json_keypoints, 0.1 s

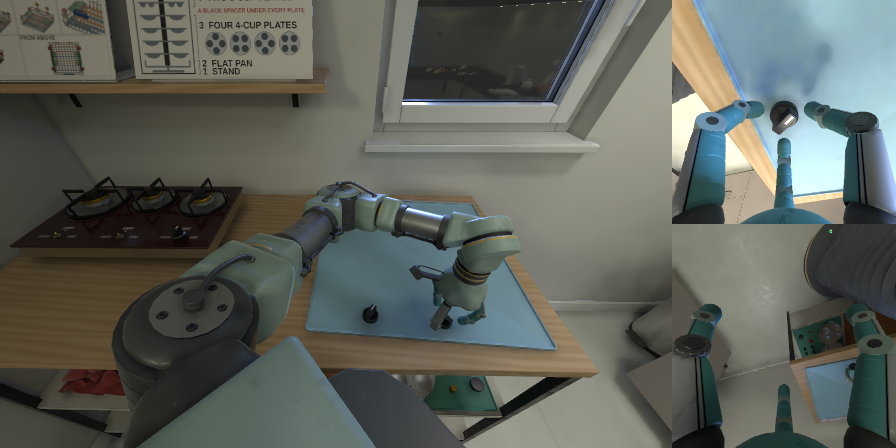R 346 -321 302, 0 0 -100, 0 100 0, 142, tips 0 -82 147, 71 41 147, -71 41 147. L 458 133 36, 0 0 -100, 48 88 0, 53, tips 0 35 146, 30 -17 147, -30 -17 146. Base. Head 50 40. Camera 80 64 556, 48 59 -65, 77 -64 0
{"right": {"points": [346.5, -320.9, 422.3, 346.1, -401.8, 302.2, 346.2, -239.7, 302.3], "thumb": [0.0, -81.8, 146.7], "index": [70.8, 40.8, 146.7], "middle": [-70.7, 40.8, 146.7]}, "left": {"points": [458.2, 132.4, 156.2, 475.2, 164.6, 36.2, 440.1, 100.7, 36.2], "thumb": [0.0, 34.7, 146.4], "index": [29.8, -16.9, 146.6], "middle": [-30.0, -17.0, 146.3]}, "base": [0.0, 0.0, 0.000], "head": [0.881, 0.700]}

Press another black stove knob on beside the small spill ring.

{"right": {"points": [346.6, -320.9, 422.2, 346.2, -401.9, 302.2, 346.3, -239.8, 302.3], "index": [70.7, 40.8, 146.8]}, "left": {"points": [458.4, 132.4, 141.5, 473.5, 160.8, 21.5, 442.5, 104.4, 21.5], "thumb": [0.0, 30.7, 146.4], "index": [25.8, -14.9, 146.6], "middle": [-26.5, -15.5, 146.2]}, "base": [-0.1, 0.2, 0.000]}
